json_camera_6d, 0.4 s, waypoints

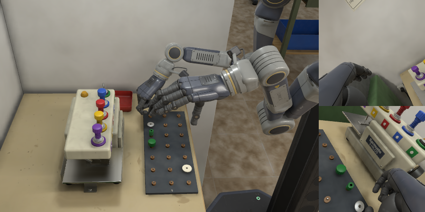R -32 24 1306, 2 83 55, -84 31 -45, 17, tips 17 24 107, 17 69 108, 7 43 74, -10 40 66, -21 39 59. L 34 18 828, -50 72 48, 85 32 41, 96, tips 15 12 123, 21 -106 124, 4 -106 125, -13 -107 122, -28 -104 102. Base. Camera 1661, 4 -79 -62
{"right": {"position": [-0.032, 0.024, 1.306], "rotation": [0.546, 0.453, -0.705, -0.838, 0.313, -0.447], "gripper": 0.017, "thumb": [0.017, 0.024, 0.107], "index": [0.017, 0.069, 0.108], "middle": [0.007, 0.043, 0.074], "ring": [-0.010, 0.040, 0.066], "little": [-0.021, 0.039, 0.059]}, "left": {"position": [0.034, 0.018, 0.828], "rotation": [-0.146, -0.614, 0.775, 0.854, 0.317, 0.412], "gripper": 0.096, "thumb": [0.015, 0.012, 0.123], "index": [0.021, -0.106, 0.124], "middle": [0.004, -0.106, 0.125], "ring": [-0.013, -0.107, 0.122], "little": [-0.028, -0.104, 0.102]}, "base": [0.000, 0.000, 0.000]}

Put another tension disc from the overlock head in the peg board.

{"right": {"position": [-0.049, -0.093, 1.208], "rotation": [0.546, 0.451, -0.706, -0.837, 0.315, -0.447], "gripper": 0.017, "thumb": [0.017, 0.024, 0.107], "index": [0.017, 0.069, 0.108], "middle": [0.007, 0.043, 0.074], "ring": [-0.010, 0.040, 0.066], "little": [-0.021, 0.039, 0.059]}, "left": {"position": [0.035, 0.017, 0.828], "rotation": [-0.146, -0.615, 0.775, 0.854, 0.317, 0.412], "gripper": 0.096, "thumb": [0.015, 0.012, 0.123], "index": [0.021, -0.106, 0.124], "middle": [0.004, -0.106, 0.125], "ring": [-0.013, -0.107, 0.122], "little": [-0.028, -0.104, 0.102]}, "base": [0.000, 0.000, 0.000]}
